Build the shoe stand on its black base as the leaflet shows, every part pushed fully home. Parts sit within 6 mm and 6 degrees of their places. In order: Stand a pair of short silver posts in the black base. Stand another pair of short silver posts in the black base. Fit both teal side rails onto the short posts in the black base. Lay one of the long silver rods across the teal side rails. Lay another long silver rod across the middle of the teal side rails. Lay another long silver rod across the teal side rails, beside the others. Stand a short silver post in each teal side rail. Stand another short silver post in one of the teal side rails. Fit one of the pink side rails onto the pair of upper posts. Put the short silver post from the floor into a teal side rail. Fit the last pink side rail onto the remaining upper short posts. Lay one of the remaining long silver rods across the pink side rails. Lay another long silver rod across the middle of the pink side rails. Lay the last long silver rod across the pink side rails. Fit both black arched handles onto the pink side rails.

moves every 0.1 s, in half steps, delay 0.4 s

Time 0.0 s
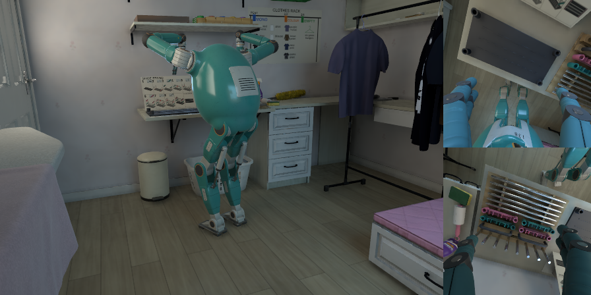C514 R534499890501600499426500433126t500425646i512574647m488574647e590466849 L427507832500600499575501566126t500575645i512426647m488426647e384456773

hold
R500502500 L500502500
R500504500e502490498 L500504500e500496498
Re504476494 Le504488496
Re506464492 L500502500e506480494
R500504502e504460492 Le508478492
Re504456492 Le512474490
Re502456492 Le514476490
Re502456492 Le518472489
R500502500e500464494 L500504500e518480491
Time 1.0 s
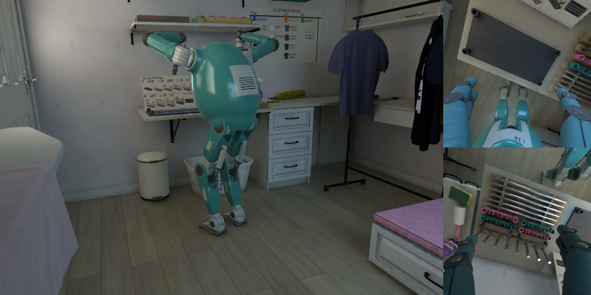C514 R534499890501600500425500433126t500425646i512574647m488574647e591459847 L427507832499600499575501567126t500575645i512426647m488426647e385452771

R500496500e502472494 L500496500e516480488
Re500482496 Le512488492
hold
hold
hold
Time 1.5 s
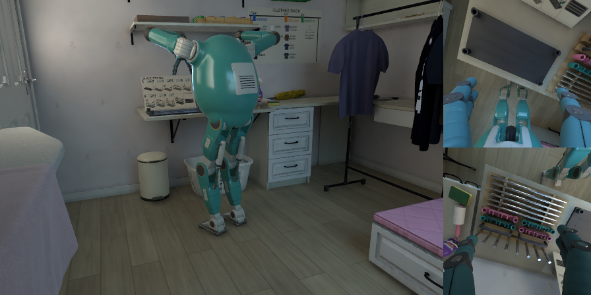C514 R534499890501600499425500433126t500425646i512574647m488574647e592449845 L427507833499600499575501567126t500575645i512426647m488426647e390446768

hold
hold
hold
hold
R502500498
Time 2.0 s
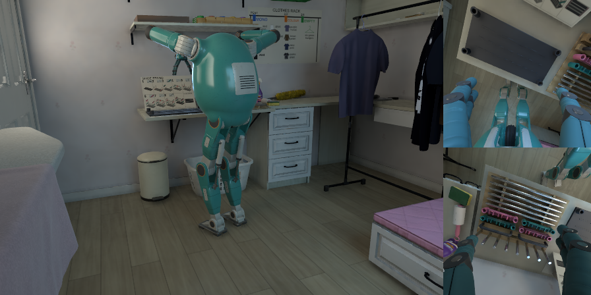C514 R534499890501600499426500433126t500425646i512574647m488574647e592448845 L427508832500600499575501567126t500575645i512426647m488426647e390445768

R506502498
R510504496498500500500 L500498500
R514504494496500500500
R518506494494500500500
R520510493494500502500
R522514491492502502500
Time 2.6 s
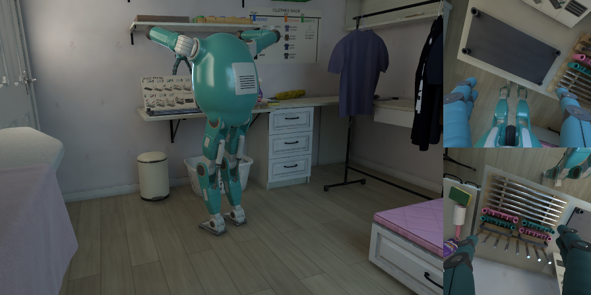C514 R535499890501600499425500433126t500425646i512574647m488574647e593448844 L427507832500600499575501566126t500575645i512426647m488426647e390445768

R524516487490502502500e516516492
R526518485490500504500e518522490
R526520485490498506500e518520489
R529526481486498504500e518526491
R525524479484498506500e520528489
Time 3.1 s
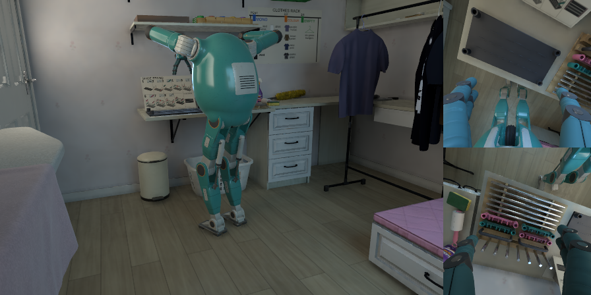C514 R540502887500600492425495434126t500425646i512574647m488574647e596450842 L427507832500600499575501567126t500575645i512426647m488426647e390445768

R523532475484498508500e518528489
R521538473482498509500e518534489
R511532480486496516500e516536490
R496526492491492520500e514538492
R488526500493490522500e506542502
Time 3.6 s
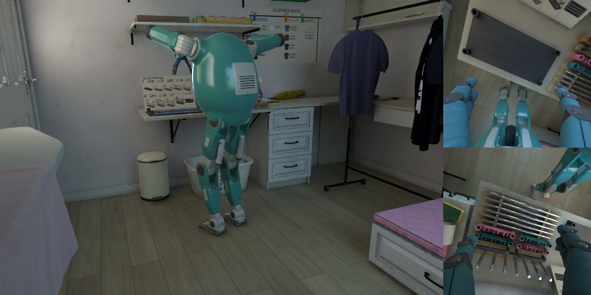C514 R547509882495598480427483434126t500425646i512574647m488574647e602457839 L427507832500600499575501566126t500575645i512426647m488426647e390445768

R480526501495490524500e502546506
R474530501495488526500e502550504
R468532499495486526500e496552510
R460532497495486528500e494554510
R452530497495484530500e488556514 Le500500500
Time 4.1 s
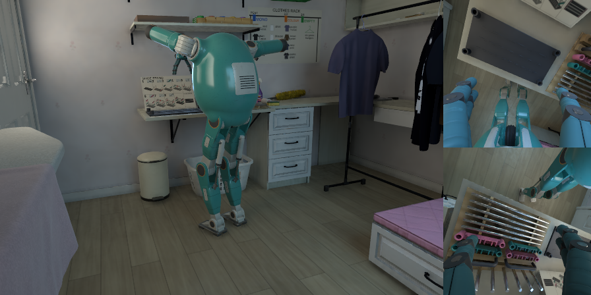C514 R547517878480593469436464433126t500425646i512574647m488574647e604468838 L427507832500600499575501567126t500575645i512426647m488426647e390445768

R444530496495482530500e479558519
R434528494497480530500e473556523
R426530492497478530500e467558525
R420524490497474532500
R412520486497472532500
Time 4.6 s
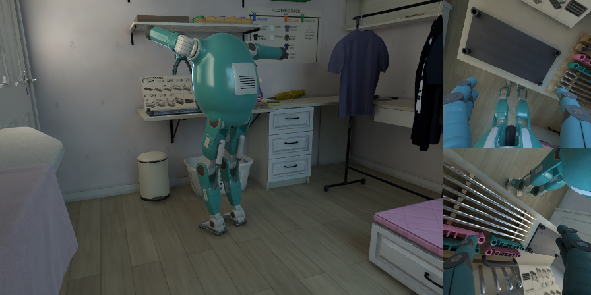C514 R535525877462583460458446427126t500425646i512574647m488574647e601483842 L427507832500600499575501567126t500575645i512426647m488426647e390445768

R410518486497474528500e447544535
R412520492499478520500e443532536
R414522498504478514500e439526538
R412520496506478512500e435520540
R412516492506478512500e431512540
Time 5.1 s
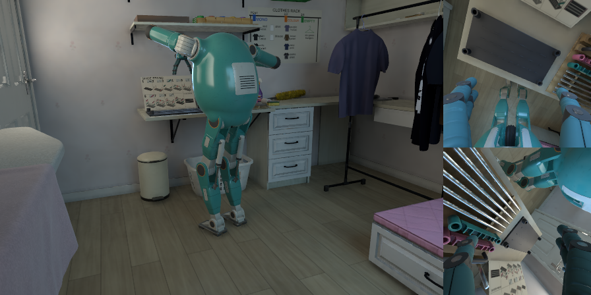C514 R513532874451569447493436424126t500425646i512574647m488574647e590497850 L427507832500600499575501567126t500575645i512426647m488426647e390445768

R412510490508476510500e429504538
R412508488510474508500e425498536
R414506486510474506500e423492534
R416500486512474506500e423484532
R420500484514474504500e423480530
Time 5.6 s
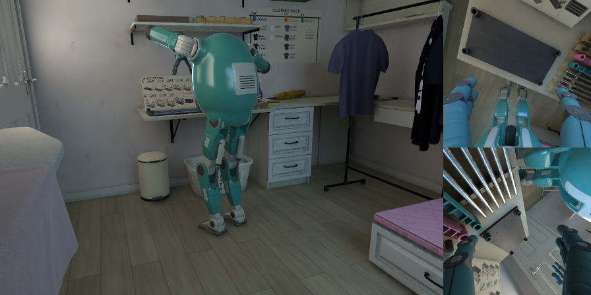C514 R489536871455564438519439423126t500425646i512574647m488574647e571502861 L427507832500600499575501566126t500575645i512426647m488426647e390445768

R424498484516474502500e425474526
R430494486518476502500e427466522
R440496492520478499500e431460518
R454502501522480491500e434456516
R462506511524482487500e436454512
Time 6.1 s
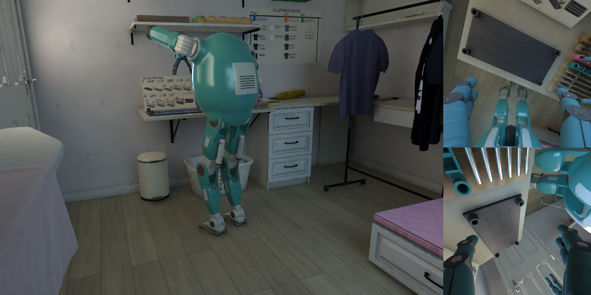C514 R467537867468569435542449425126t500425646i512574647m488574647e549498870 L427507832500600499575501567126t500575645i512426647m488426647e390445768

R460500513524484491500e438452508
R456496509524486493500e440452504
R456496507522488493500e442454500 L500500500
R460494511522490495500e444452498
R462488515522490495500e450450495
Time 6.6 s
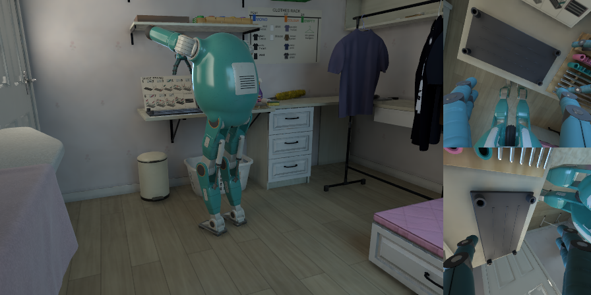C514 R453538867485582445554461426126t500425646i512574647m488574647e531486874 L427507832500600499575501567126t500575645i512426647m488426647e390445768

R467486519522492495500e452452493
R471486521522492495500e458454491
R473480523524492497500e462454489
R477478523522494497500e466458487
R479476523520496497500e470460487
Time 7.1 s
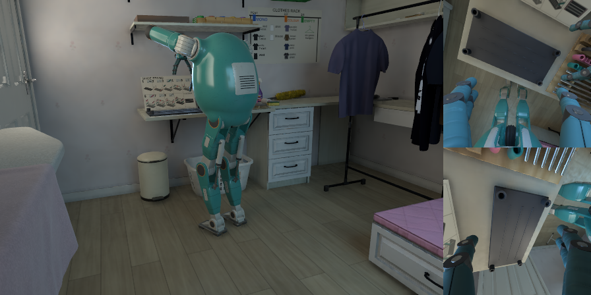C514 R442536871496593463561473425126t500425646i512574647m488574647e516473873 L427507833500600499575501566126t500575645i512426647m488426647e390445768

R483478524520496497500e474464487
R485480522518496496500e478468489
R485478520516496498500e480468489
R488484516512498498500e482476490
R488482514510498500500e486478490
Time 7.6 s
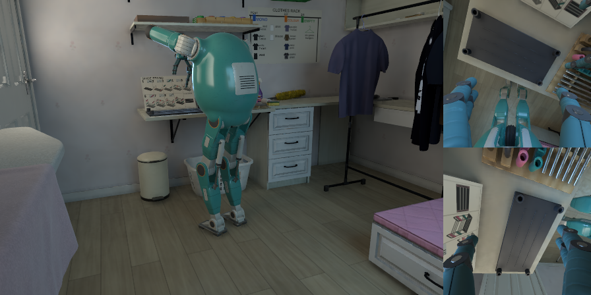C514 R436531878501598482564486425126t500425646i512574647m488574647e507462869 L427507832500600499575501566126t500575645i512426647m488426647e390445768

R490486510508498500500e488484492
R492490506506500500500e492488494
R494494504504500500500
R498496504
R500500502
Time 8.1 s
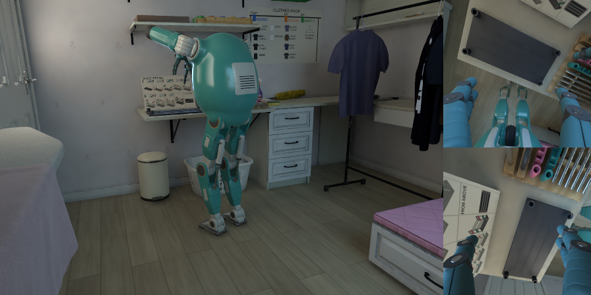C514 R433526883502600495566494425126t500425646i512574647m488574647e503455867 L427507832500600499575501567126t500575645i512426647m488426647e390445768

R500500500
hold
hold
R500504500t500507500i500493500m500493500 L486512506500488500500t500492500i500508500m500508500
R500506500t500512500i500488500m500488500 L470524511500474500500t500488500i500512500m500512500
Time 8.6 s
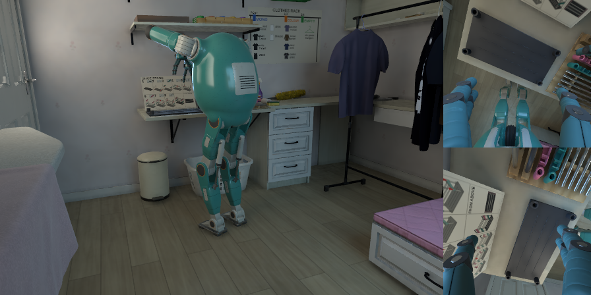C514 R432525883502600497566496425126t500425646i512574647m488574647e502455866 L427507832500600499575501566126t500575645i512426647m488426647e390445768

R500510500t500511500i500489500m500489500 L458532513500458500500t500489500i500511500m500511500
R500512500502500500500t500509499i500490499m500490499 L454534515500444502500t500491500i500511500m500511500
R500514500t500507500i500489500m500489500 L454536517498440502500t500493500i500511500m500511500
R500514500t500506500i500489500m500489500 L456536517498440500500t500494500i500511500m500511500
R500518500t500506500i500488500m500488500 L454538517500438500500t500494500i500511500m500511500
R500520500t500507500i500489500m500489500 L452538517500438500500t500494500i500511500m500511500
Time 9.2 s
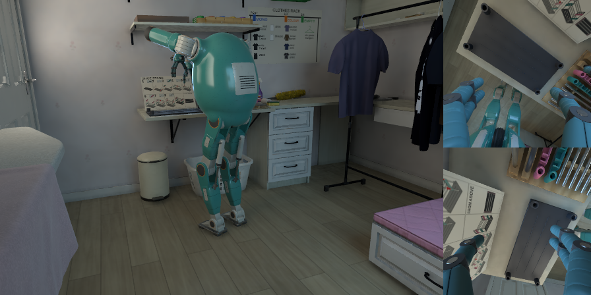C514 R432527883502600497566497425106t500438646i512561647m488561647e502455866 L419513835499600499552501586106t500562646i512439647m488439647e389448768

R500520500t500507500i500489500m500489500 L454536517500440500500t500493500i500511500m500511500
R500520500t500508500i500488500m500488500 L454536517500440502500t500492500i500511500m500511500
R500516500t500508500i500488500m500488500 L454536517500440502500t500491500i500512500m500512500
R500514500t500509500i500488500m500488500 L454536517500440500500t500491500i500512500m500512500
R500512500t500509500i500488500m500488500 L454536517500440500500t500491500i500512500m500512500
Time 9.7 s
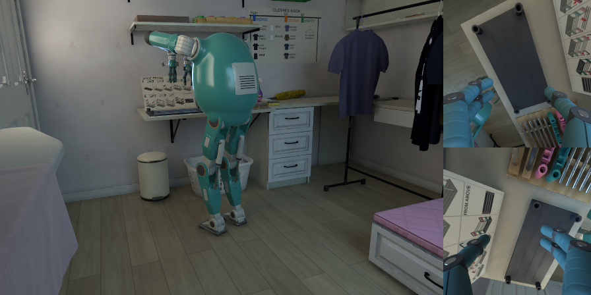C514 R432532883502600498566497425079t500448646i512544647m488544647e502458867 L406523840501600498496502600080t500553646i512456647m488456647e388454769

R500512500t500509500i500488500m500488500 L454536515498442500500t500491500i500512500m500512500
R500510500t500512500i500494500m500494500 L462532513500458500500t500489500i500506500m500506500
R500506502t500512500i500495500m500495500 L470524509500474500500t500488500i500506500m500506500
Rt500512500 L482514506500488500500t500487500
R500500500t500503499i500496499m500496499 Lt500497499i500504499m500504499
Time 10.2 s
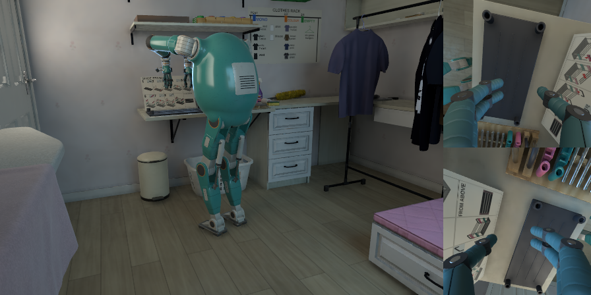C514 R431536883502600498566497425049t500460646i512527647m488527647e501460867 L393533844502600497443503582050t500540646i512473647m488473647e390462773

Rt500510496i500490497m500490497 Lt500489496i500509497m500509497
Rt500504499i500498499m500498499 Lt500496499i500502499m500502499
Rt500510498i500495499m500495499 Lt500490498i500505499m500505499
Rt500499502i500505502m500505502 Lt500501501i500496501m500496501 B501497497
Rt500499501 Li500496501m500496501 B502492490
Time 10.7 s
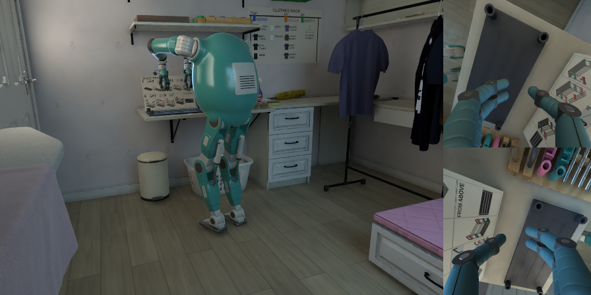C514 R431537883502600498566497425028t500474645i512519646m488519646e501460867 L389537846502600497434503575029t500526645i512480646m488480646e391465774

B503486483
R504502504t500499501i500502500m500502500 Lt500501501 B504480477
B506475472
B507471467
B507468463
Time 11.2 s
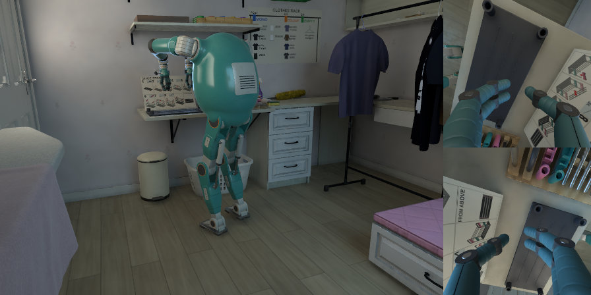C514 R437537887502600498564497423026t500478645i512521647m488521647e506460869 L393537851502600498436503577026t500522645i512480646m488480646e394465779

B507466460
B508465459
B508464459
B507464459
B507466460
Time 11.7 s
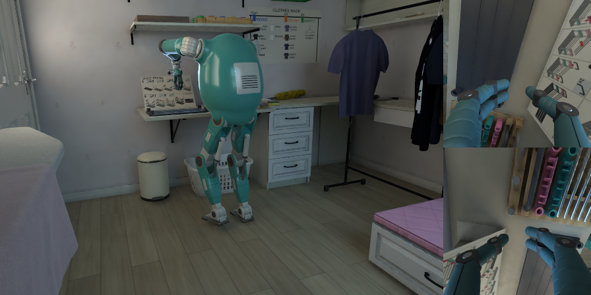C514 R465537907502600497554497416027t500477646i512521647m488521647e532460880 L418537877502600497446503584027t500522645i512479646m488479646e409465805

B507469463
B506473468
L498500499 B505477473
B504481478
B503486484
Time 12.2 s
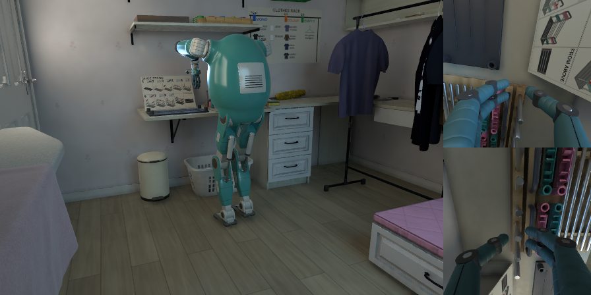C514 R502537925501600497540497409027t500477646i512521647m488521647e563460888 L451537902501600497460503591027t500522645i512479646m488479646e430465833

B502492491
hold
hold
hold
hold
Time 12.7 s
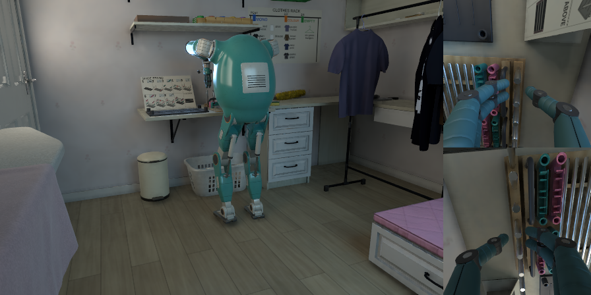C514 R521537932501600497533497406027t500477646i512521647m488521647e579460890 L468537913501600497467503594027t500522645i512479646m488479646e443465845

hold
R483520495500498500500t500506500i500495500m500495500 L489516498500498500500t500495500i500504500m500504500
R468538488500496500500 L479534495500496500500
R475552490t500506500i500495500m500495500 L483550495t500495500i500504500m500504500
R491552499t500506500i500495500m500495500 L496550500t500495500i500504500m500504500
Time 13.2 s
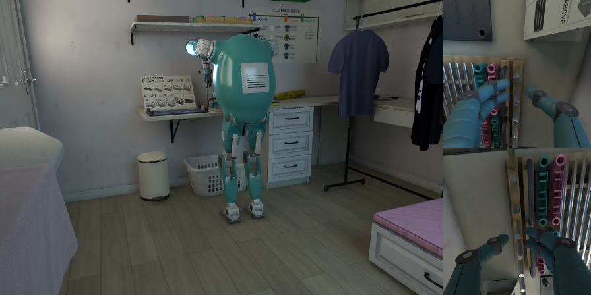C514 R521537932501600497534497406027t500477646i512521647m488521647e579460890 L468537913501600497467503594027t500522645i512479646m488479646e442465845

R501544502t500506500i500495500m500495500 L502542499500500500500t500495500i500504500m500504500
R501530502t500505500i500495500m500495500 L500528500t500495500i500504500m500504500
R499514498t500501500i500498500m500498500 L498514501t500496500i500504500m500504500
Rt500506497i500496498m500496498 L500506500i500504500m500504500
Rt500512494i500492496m500492496 Lt500498499i500501500m500501500
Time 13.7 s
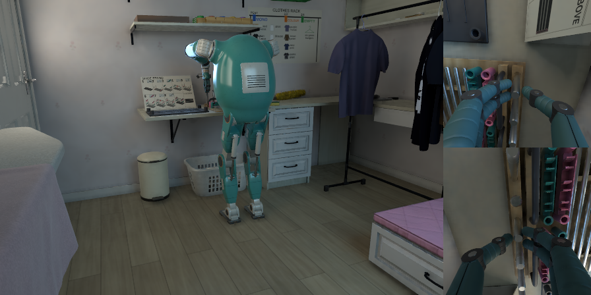C514 R516549930501600497535496406011t500486646i512514647m488514647e574467890 L465548912501600497465504594014t500515645i512484646m488484646e441471845

Rt500515493i500490496m500490496 Lt500492496i500505498m500505498
Ri500490496m500490496 Lt500486493i500509496m500509496
Ri500489496 Lt500485493i500511495m500511495
Rt500514493m500490496
Lm500511495
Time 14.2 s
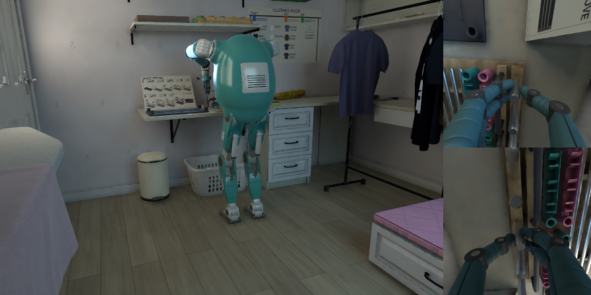C514 R516551930501600497535497406005t500490645i512512646m488511646e574468890 L465550912501600497465503594007t500512645i512487646m488487647e442472845

hold
R498498501
hold
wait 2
R500488500 L500482500
R500472500 L499464498
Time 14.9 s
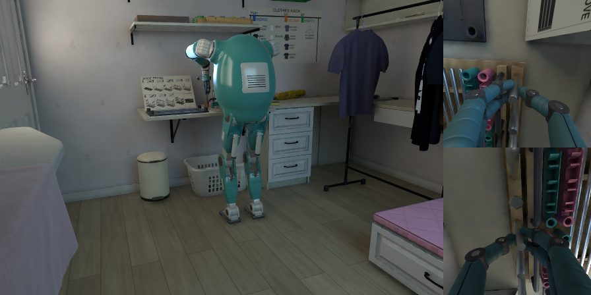C514 R516550930501600497535497406004t500490645i512512646m488511646e574468890 L465550912501600497465503594004t500510644i512489646m488488646e442472845

R499448498 L493450494
R498436494 L485450482
R492432484 L468458461
R483438470 L450476440
R472446453498500501500 L435488424
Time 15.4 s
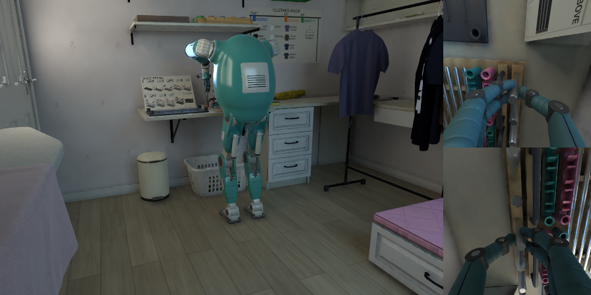C514 R516544930501600497535497406004t500490644i512512646m488511646e575465890 L464543911501600497465503594004t500510644i512489646m488488646e440468844

R464458439t500513494i500488495 L430494415
R460472427 L429498413
R458482422 L429498413
R456492420 L429498413
R455498419e474480493 L428498414e443480416
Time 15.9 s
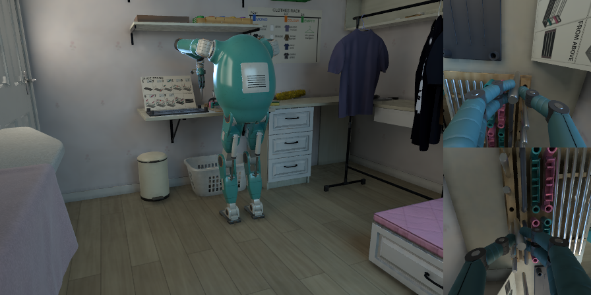C514 R511529920501600497535497406004t500490644i512512646m488511646e576455889 L450537895501600497465503594004t500510644i512489646m488488646e419459831

R453502419 L429500413
R456506420 L430498415
R456508420 L430498415
R456510420498498501500 L428496414
R455510419 L428496414
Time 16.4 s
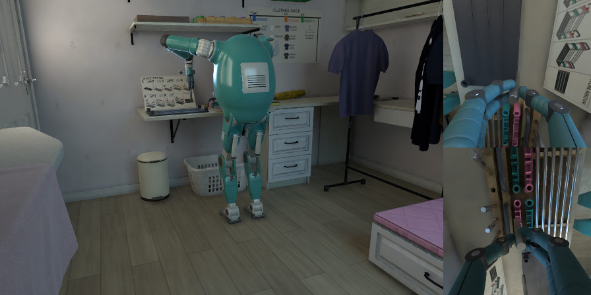C514 R499527899501600497535497406004t500490644i512512646m488511646e570449887 L431536871501600497465503594004t500509644i512489646m488488646e402454808

R455510419 L429498413
R456510420 L429498413498498501500
R457510420 L428498414
R456510420 L428498414
R456510420 L429498413
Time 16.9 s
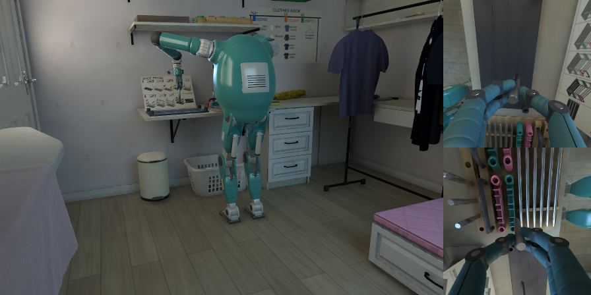C514 R487529877501600497536497407004t500490644i512512646m488511646e558448884 L412536847501600497465503594004t500509644i512489646m488488646e394452781

R457510420 L429498413
R457510420 L429498413
R456512420 L428498414
R457516424 L430502415
R465522434 L437510423
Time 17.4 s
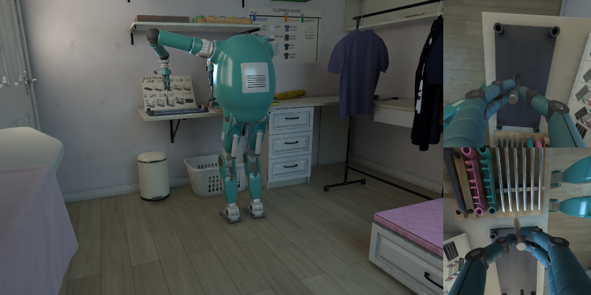C514 R476532855501600497536497407004t500490644i512512646m488511646e543449878 L392535824502600497464504593004t500509644i512489646m488488646e395450756

R472526448 L446516435499500503500t500488495i500510496m500512495
R483526472 L466520461
R494520489 L487522483
R500512500 L497514497
R501504502
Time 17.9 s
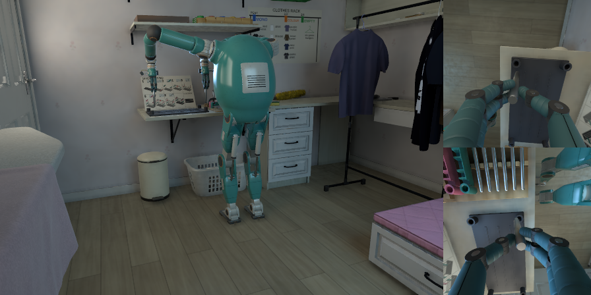C514 R466537836502600497536497407004t500490644i512512646m488511646e529452868 L375537802501600497464503593004t500510644i512489646m488488646e399448741

hold
hold
hold
hold
hold
R503502503498500501500 L500502504
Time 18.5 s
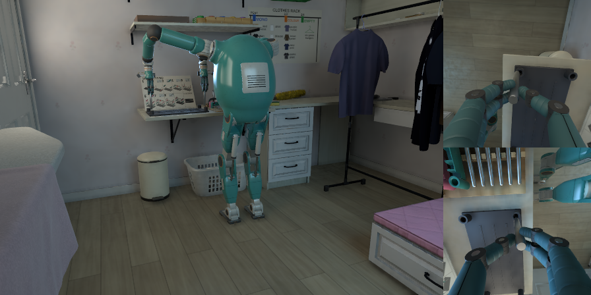C514 R465540835501600497536497407004t500490644i512512646m488511646e527454867 L373540800501600496464504593004t500510645i512489645m488488646e399449741

R507504508496500500500 L499504509
R508506510496500500500 L498506511499502498500
R507506508496500500500 L496506512
R506512504 L498512507
R503520501i500487494 L501520502
R500524500 L499524498
R500526500 L499526498
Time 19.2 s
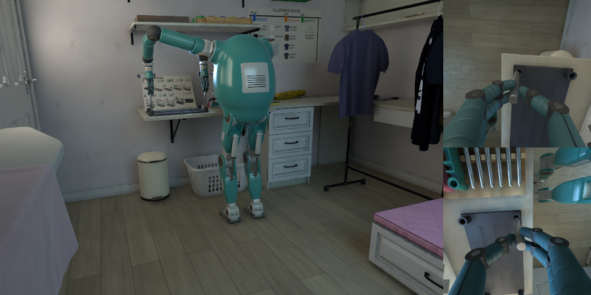C514 R466541836501600494536494407004t500490644i512512646m488511646e529455869 L373541802502600496465504593004t500510645i512489645m488488646e398449743

R500528500 L500528500
R500532500 L499534498500500500500
R498528501 L499530498
R498522501 L499524498
R500514500
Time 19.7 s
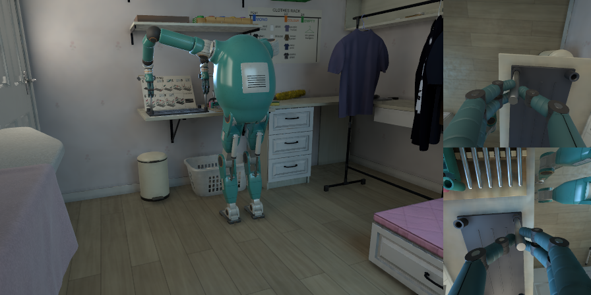C514 R467546836501600493536493407004t500490644i512511645m488510645e529459870 L373546803501600497465504593004t500509644i512489645m488488646e397450746

hold
hold
R500506500t500506498i500494498m500496499 L501508497t500494498i500504499m500506498
R500502500500500500500t500499500i500499500m500499500 L502504499t500501500i500501500m500501500
R500498500t500498500i500501500m500501500 L500500500t500502500i500499500m500499500
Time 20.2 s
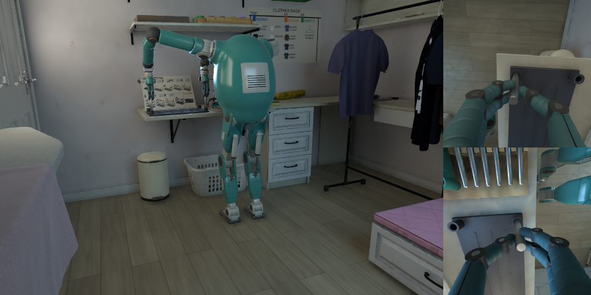C514 R467550836501600493536493407003t500490644i512511645m488510645e528461869 L372550803501600497465503593004t500509644i512489645m488488645e396451747

R500494500t500498500i500502500m500503500 L501494502t500502500i500497500m500497500
R500486500t500497500i500504500m500504500 L501482502t500503500i500495500m500496500
R500476500t500491500i500508500m500509500 L501468502t500509500i500491500m500492500
R500460500t500491500i500510500m500509500 L503450503t500509500i500490500m500491500
R503452501i500506501m500506501 L510444509i500494501m500494501
R509456514i500502501 L528456530m500498501
R517470528 L547474551t500502501
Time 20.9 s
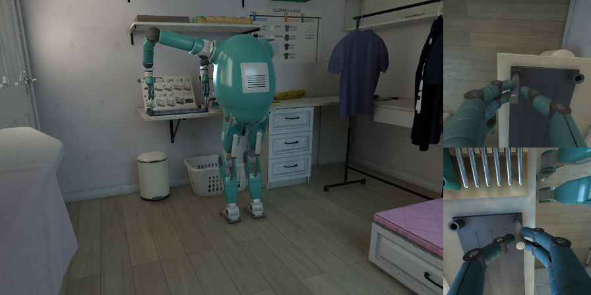C514 R467548836501600493536493407011t500486645i512515646m488514646e529459870 L373547803501600497465504593012t500513645i512486645m488484646e397450746

R527482545 L562488569
R539490560 L572496578
R545496571 L576502583502500499500
R549500574502500499500 L576502583
R549504574 L575502581
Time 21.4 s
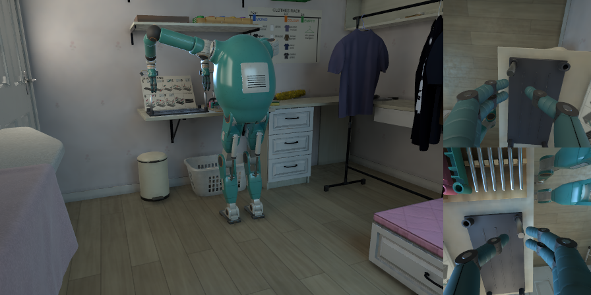C514 R469538841501600493536494407026t500478645i512522647m488521647e535453873 L380536811501600497465504593027t500522645i512478646m488478647e397449748

R547504574 L575502581e490508583
R547504574 L577504582499500498500
R547502574 L577502582
R549504574502500499500 L577504580
R549502576 L575502581
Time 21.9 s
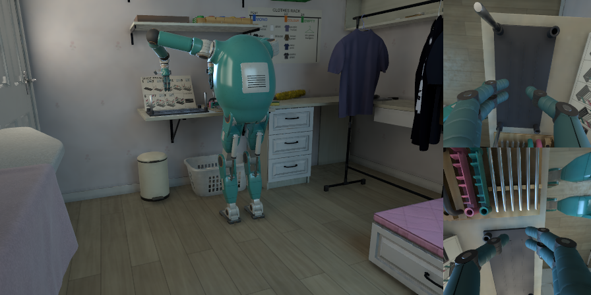C514 R482537860501600494536494407026t500478645i512522647m488521647e551452882 L400536833501600497465503594028t500523646i512478646m488478647e393453767

R549502574 L575502581
R547504574502500499500 L575502581e529508596
R547502574 L575502581e535506594
R549502574 L575502581e540510592
R549504574 L576504578e546514590
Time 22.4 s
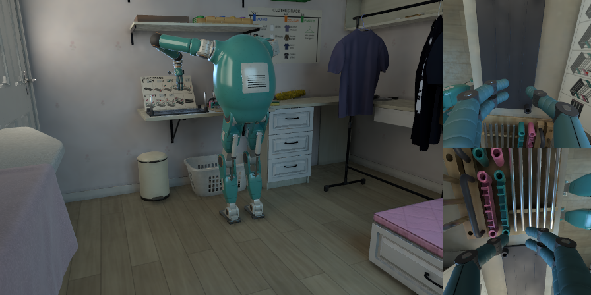C514 R494537880501600494536494407026t500478645i512522647m488521647e566454887 L421537855501600496465504594028t500523646i512478646m488478647e395457793

R547500576502500499500 L575500581e555512584
R549502574 L575500581
R549504574502500499500 L575502581
R549504574 L576506578
R549502574502502499500 L575502581
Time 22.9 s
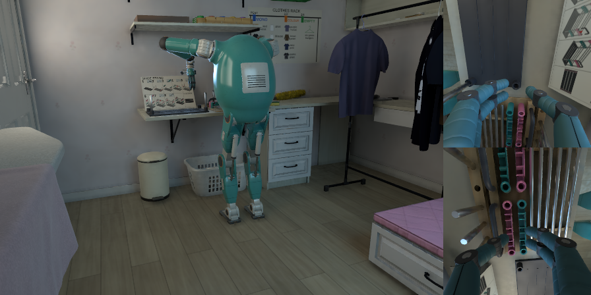C514 R507538900501600495536495407026t500478645i512522647m488521647e577456890 L441537877501600496465504594028t500523646i512478646m488478647e407460818

R548500572 L575500581
R547502570502500499500 L573502577
R540502562 L567502571
R532502552 L558502564
R521502535 L540502545
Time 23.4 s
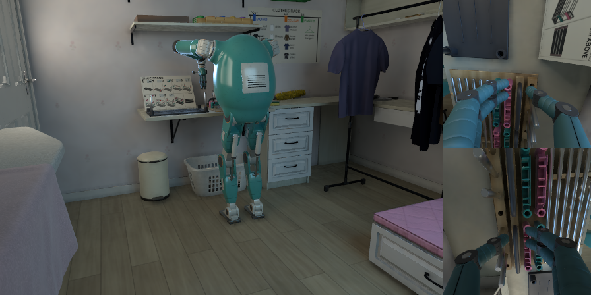C514 R520539921501600496535496407026t500478645i512522647m488521647e584459890 L462537899501600496465504594028t500523646i512478646m488478647e429465839

R514500520 L522500526
R505498509 L509500512
R501500502 L501500504
hold
hold
